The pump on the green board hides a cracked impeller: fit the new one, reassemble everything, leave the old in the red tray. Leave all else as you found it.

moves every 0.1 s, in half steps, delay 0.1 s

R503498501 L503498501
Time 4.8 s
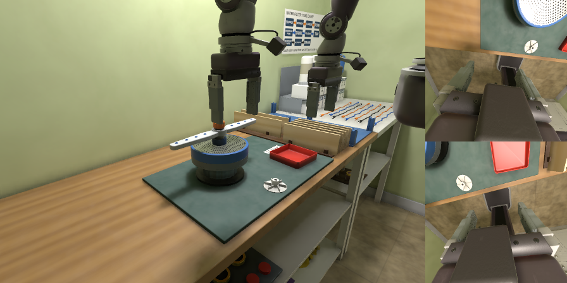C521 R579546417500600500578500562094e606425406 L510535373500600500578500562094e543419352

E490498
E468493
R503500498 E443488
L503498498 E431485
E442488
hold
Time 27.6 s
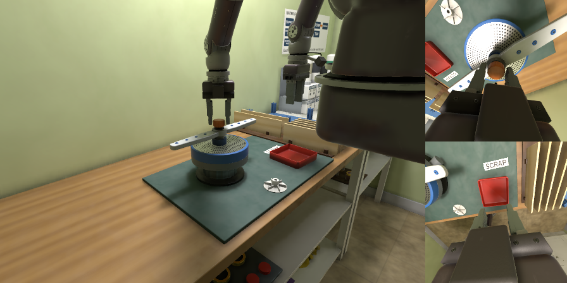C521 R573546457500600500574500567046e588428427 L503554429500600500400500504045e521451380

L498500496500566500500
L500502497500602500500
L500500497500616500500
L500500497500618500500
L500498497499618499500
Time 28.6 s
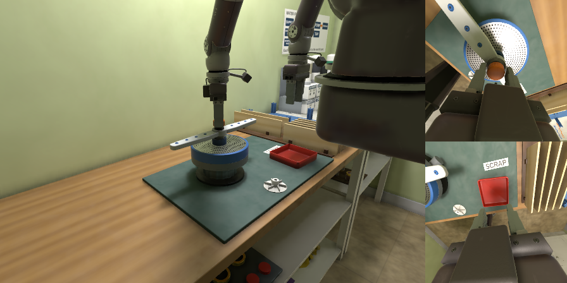C521 R572546457500600500574500567046e588428427 L503554429500600500525500597045e521451380

L500498497499618499500
L500498497499618499500
L500498497500618500500
L500498497500618500500
L500498497500618500500
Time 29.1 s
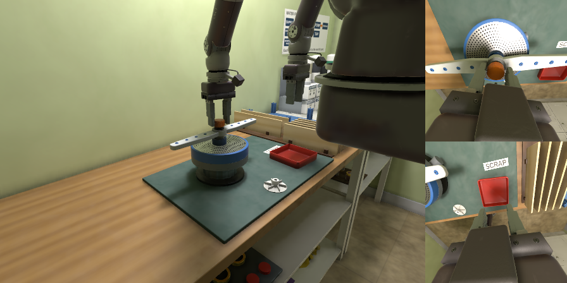C521 R572546457500600500574500567046e588428427 L503554429500600500597500525045e521451380

L500498497500618500500
L501498496500616500500
L501498496500618500500
L500498497499618499500
L500498497499618499500
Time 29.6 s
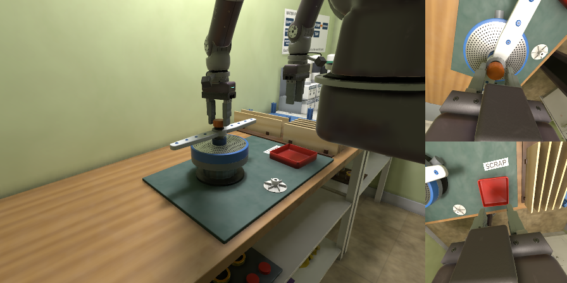C521 R572546457500600500574500567046e588428427 L503554429500600500570500428045e521451380

L500498497501618499500
L500498497501618499500
L500498497500618500500
L500498497500616500500
L500498497500618500500
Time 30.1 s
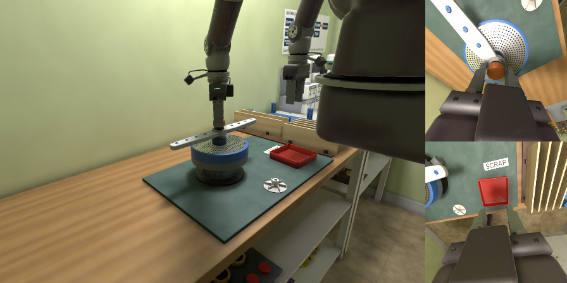C521 R572546457500600500574500567046e588428427 L503554429500600500472500404045e521451380

L500498497500598500482
L500498497500552500500
hold
hold
L500498497501478499500
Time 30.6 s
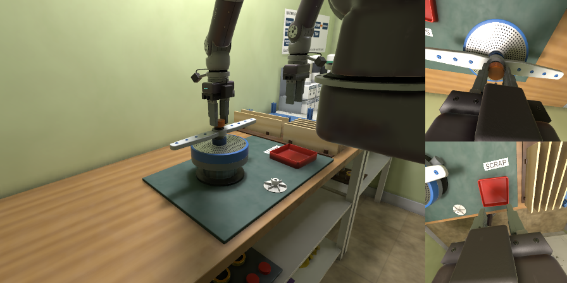C521 R572546457500600500574500567046e588428427 L503554429500600500426500433035e521451380

L500498497500434500500
L500498497500398500500
L500498497501384501500
L500498497501384501500
L500498497501382501500
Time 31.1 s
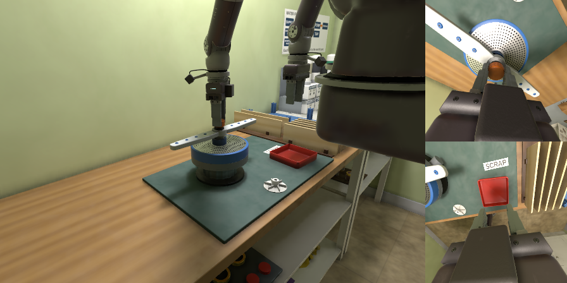C521 R573546457500600500574500567046e588428427 L503554429500600500489500401035e521451380

L500498497501382501500
L500496497501382501500
L500496497501382501500
L500496497501382501500
L500496497501382501500
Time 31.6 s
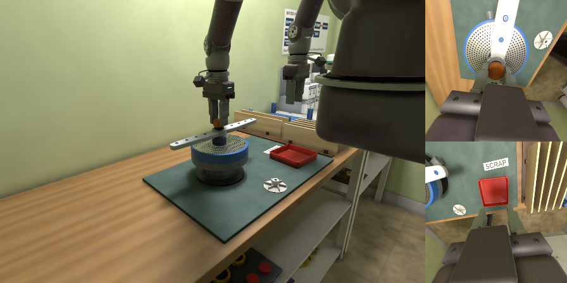C521 R572546457500600500574500567046e588428427 L503554429501600500581499441035e521451380

L501496496500382503500
L501496496500382503500
L501496496500382503500
L501496496500382503500
L501496496500382503500
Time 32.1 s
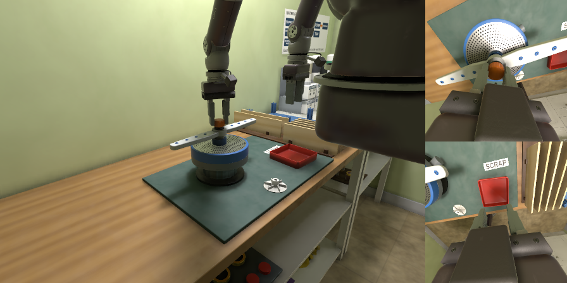C521 R572546457500600500574500567046e588428427 L503554429501600500591499541035e521451379

Re500502500 L501496496499380501500e499496507
L501496496499382501500
L501496496499382501500
L501496496499382501500
L501496496497382500500
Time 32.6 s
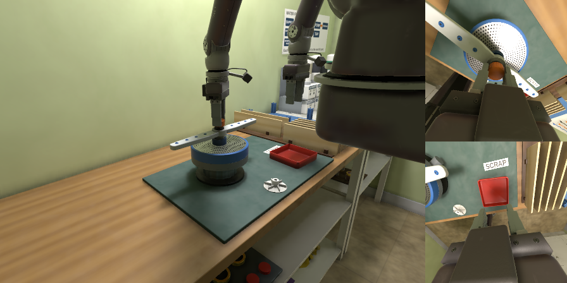C521 R572546457500600500574500567046e588428427 L503554429501600501508499600035e521450380

L501494496497382500500
L501494496497382500500
L501494496497382500500
L503494497499382499500
L503494497499382499500
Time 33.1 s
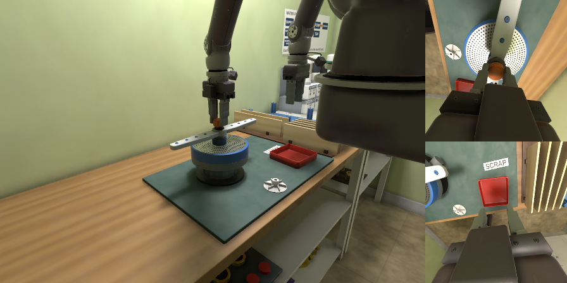C521 R572546457500600500574500567046e588428427 L503554429500600501417499556035e521450380

L503494497500404500500
L500498497500446500500
hold
hold
hold
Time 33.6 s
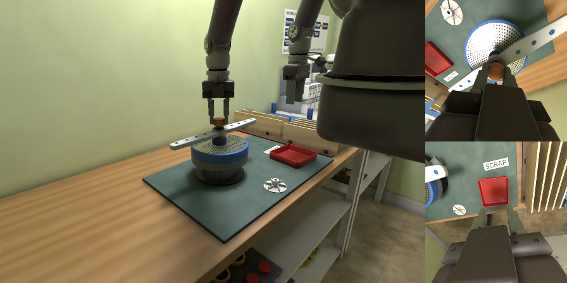C521 R573546457500600500574500567046e588428427 L503553429500600500400500505035e521450380

L501478496
R497496494 L500460492500504500500
R478496485 L496458466500522500500
R454498477 L489474435500542500500
R422498464 L481492399500562500500
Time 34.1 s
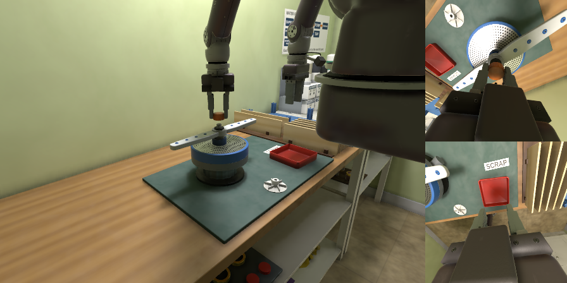C521 R570546456500600500574500567046e585428425 L503547425500600500401500515035e521442375

R397496455 L476512375499576499500
R385496452 L476538369499584499500
R382498449500500503500 L479562378499586499500
R379500449 L485590397499584499500
R380502448 L489610420500584500500
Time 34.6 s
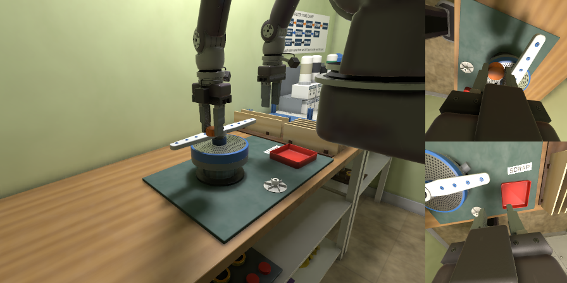C521 R543546445501600500574499567046e569432417 L496556395501600501434500575035e513440366

R379502449 L495626444499584501500
R380504450 L497632462500578503500
R389508453 L498624479501560501500
R400510455 L499608489501538501500
R425512467 L501578496501518501500
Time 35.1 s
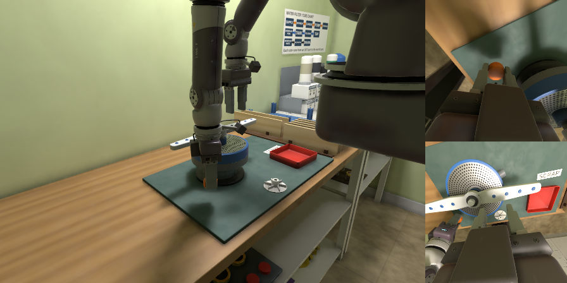C521 R513548432501600500574499567046e554442409 L494589384500600500492501600035e504466372

R452514478 L504550498
R478510488 L504524501
L504506501500500500500
hold
L503498500
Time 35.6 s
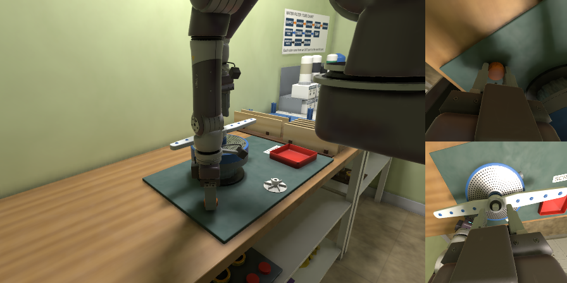C521 R503550428500600500574500567046e550446407 L495598384500600500497500600035e503472373

hold
hold
R503498500 L503498500
R504498501 L504498501
hold
hold
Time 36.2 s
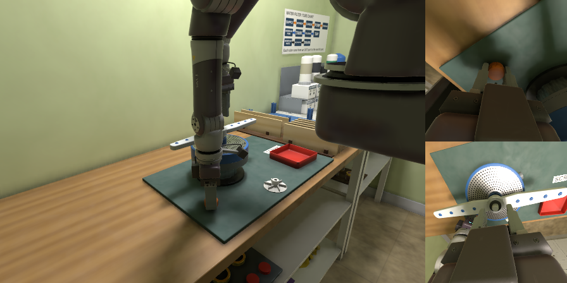C521 R504550429500600500574500567046e551446407 L495598384500600500496500600035e503473373

R503498500
hold
R501506496
R501520490
R502532489
R503538494
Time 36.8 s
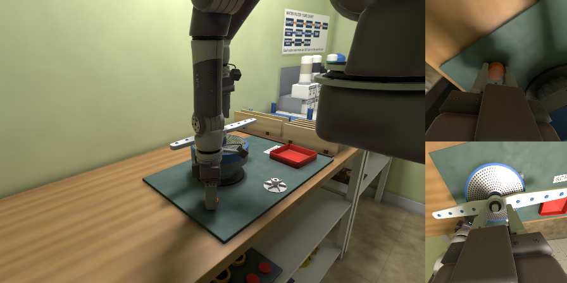C521 R504553428500600500574500567046e549449407 L495598384500600500496500600035e503473373

R501532499
R503518500
R501504499500500500478 L501498499500500500516
hold
hold
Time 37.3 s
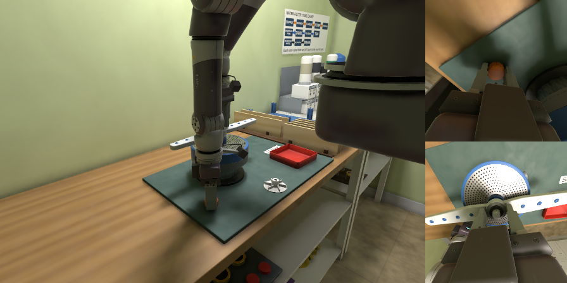C521 R503559427500600500574500567033e548452407 L495598384500600500496500600051e503473373

L503498500
R503498500
hold
R503498500500500500490
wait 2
R503474497
R504452498 L501494499500502500500
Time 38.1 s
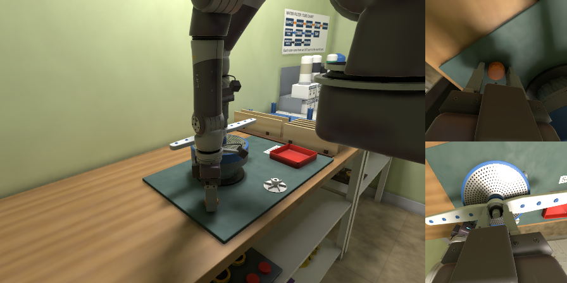C521 R504559427500600500574500567031e548451407 L495598384500600500496500600051e503473373

R510436498 L501472499500508500500
R521438498500500500500 L503446500500518500514
R545454495 L502414504500544500500
R573476491 L503392506500572500500
R600494488 L503378511500594500500
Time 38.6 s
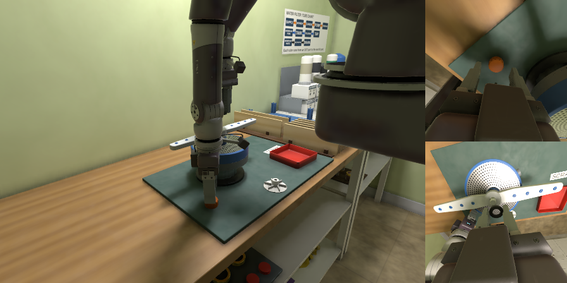C521 R510546427499600500574500567031e556438406 L495585385500600500519500598065e506457370

R620508487 L505374518500606500500
R630526486 L507374534499610499500
R627542486 L511382548499610499500
R617564488499500499500e511510532 L514408564499612499500e525460488
R601582490e500514524 L515438581499612499500e530482514
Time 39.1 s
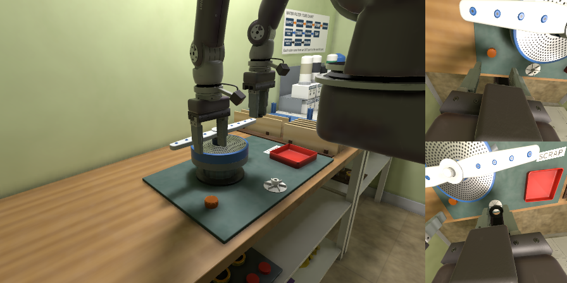C521 R540551424499600500574500567031e565432409 L497554393500600501590500543065e515436364

R582602491e480568549 L517468600499612501500e515498516
R563616493e467592554 L521490614500608500500e522536553
R546622494e461610554 L522500618500604500500e520550559
R532624494 L523506608500598500500e517552556
R518616495 L518512578501574499500e509546543
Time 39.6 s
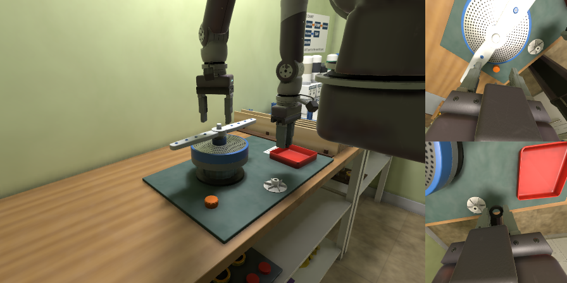C521 R557580422501600499574500567031e558456422 L502548420500600499586500449065e521444376

R507598495 L512518546501548499500
R501570496 L505514518503524500500
R500544497
R500520497
hold
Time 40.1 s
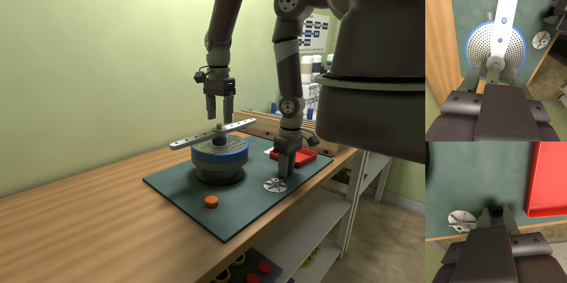C521 R559599422500600500574500567031e555473425 L504551429500600500566500425065e521448380

hold
hold
L500498500
hold
R501502499 L501510499
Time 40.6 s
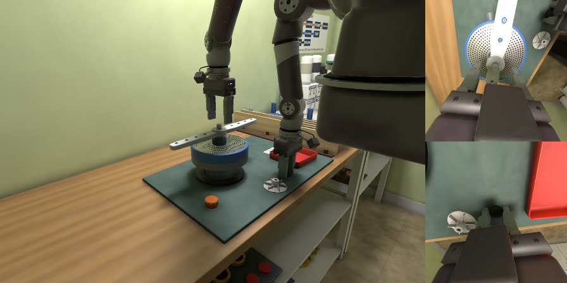C521 R559600422500600500574500567031e555473425 L504551429500600500567500425065e521449380

R500500500 L500532497
R500498500 L499546499500498500500
L499546499
R500498497 L500534497
L501516496
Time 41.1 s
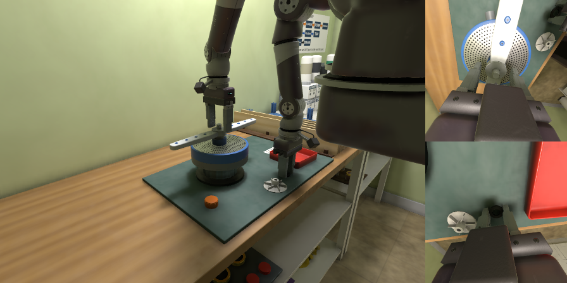C521 R559599422500600500574500567031e555473425 L503561429500600500567499426065e520456382

R500498497500500500515 L501502499501500501476
R501498499
hold
hold
hold
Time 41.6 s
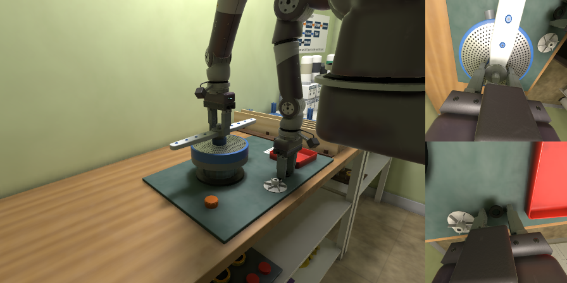C521 R559599422500600500574500567046e555473425 L503562429500600500567500426047e520456382

hold
L500498497500500500490
hold
R500498497
hold
R500498497
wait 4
R500476497 L501474499
R500448497500500500503 L501448499
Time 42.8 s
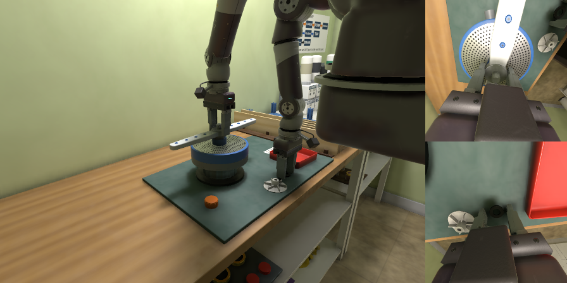C521 R559598422500600500574500567046e555471424 L503560429500600500567500426047e520455382

R494418497 L500428497500498500500
R487398499 L494422492500494500500
R472386501 L478424477500484500500
R458384505 L457434458500470500500
R439392504 L430458434500454500500
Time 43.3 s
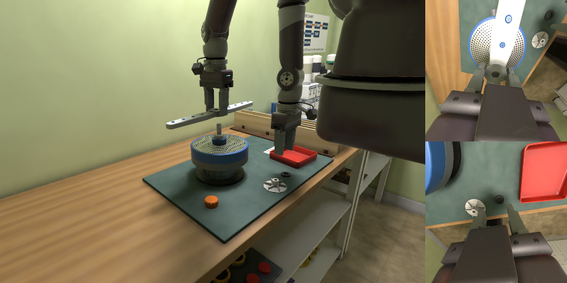C521 R554573422500600500574500567049e560446417 L499542425500600501575500434047e519442375

R422402505 L410484415500442500500
R403420506 L399506406497436500500
R390438511 L399520406497434500500
R382456511500500500500 L402538408499434501500
R382472511 L408554414499434501500
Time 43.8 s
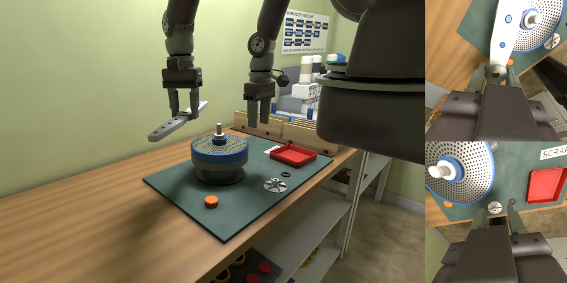C521 R528554425500600500574500567049e559436408 L474545403501600501599500484047e505439364

R387486511 L417574422499434501500
R396494510 L426592430499434501500
R421498506 L439608442500434503500
R448498504 L454620453500436503500
R476498503 L470630465500440503500
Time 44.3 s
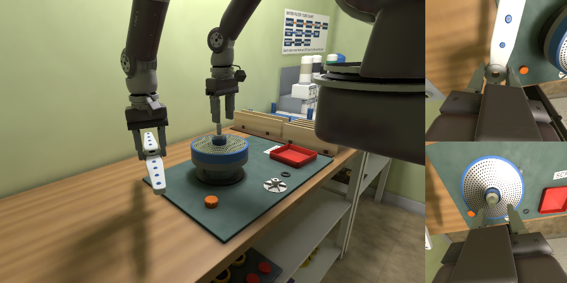C521 R504552427501600499574500567049e550446407 L455569386501600500591499542047e489457359

L482632478500448503500
L492624488500462503500
L498606493501478501500
L501578496501490501500
L501550499
